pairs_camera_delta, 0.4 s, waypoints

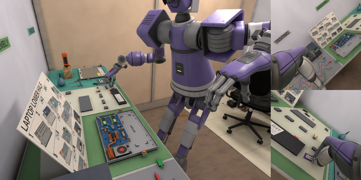R -192 -37 1282, 0 91 42, -90 18 -39, 0, tips 15 37 125, 17 53 126, 6 43 69, -10 40 61. L 247 29 434, 1 90 43, 98 -9 17, 96, tips 15 12 123, 21 -106 124, 4 -106 125, -13 -107 122. Base. Camera 528, -1 -90 -43

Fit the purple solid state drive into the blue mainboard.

R: position x=+1 y=-6 z=-6 rotation rx=-0.1 ry=+0.0 rz=-0.1 thumb thumb_x=+1 thumb_y=+13 thumb_z=-4 index index_x=+2 index_y=-14 index_z=-5 middle middle_x=+0 middle_y=+0 middle_z=-3 ring ring_x=+0 ring_y=+1 ring_z=-4 | L: position x=+0 y=+0 z=+0
